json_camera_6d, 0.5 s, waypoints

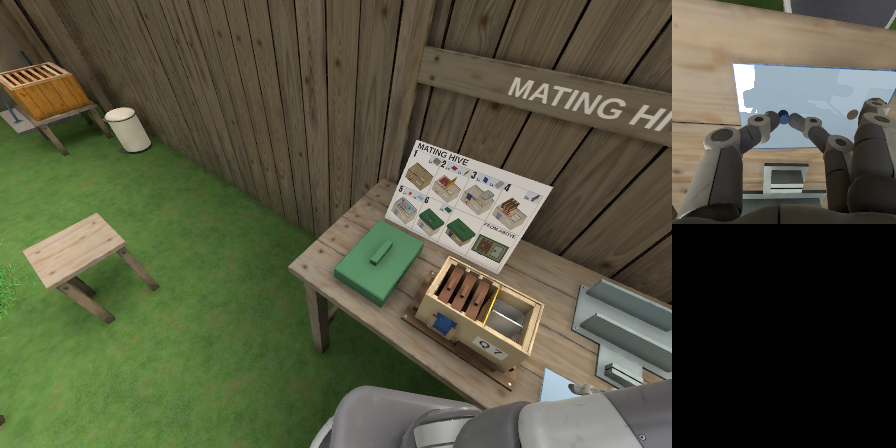R 626 452 582, -5 65 75, -82 -46 34, 10, tips 0 -18 175, 30 110 169, 0 15 177, -30 117 164. Base. Head 9 47. Camera 1566, 0 -68 -73
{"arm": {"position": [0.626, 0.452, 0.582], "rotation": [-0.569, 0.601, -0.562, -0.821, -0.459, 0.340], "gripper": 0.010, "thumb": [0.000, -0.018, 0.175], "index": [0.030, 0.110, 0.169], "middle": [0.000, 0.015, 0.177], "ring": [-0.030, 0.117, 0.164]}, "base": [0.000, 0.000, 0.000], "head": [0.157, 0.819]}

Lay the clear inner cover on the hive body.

{"arm": {"position": [0.614, 0.373, 0.517], "rotation": [-0.576, 0.595, -0.560, -0.815, -0.467, 0.343], "gripper": 0.000, "thumb": [0.000, -0.004, 0.170], "index": [0.030, 0.108, 0.170], "middle": [0.000, -0.007, 0.167], "ring": [-0.030, 0.104, 0.172]}, "base": [0.000, 0.000, 0.000], "head": [0.156, 0.817]}
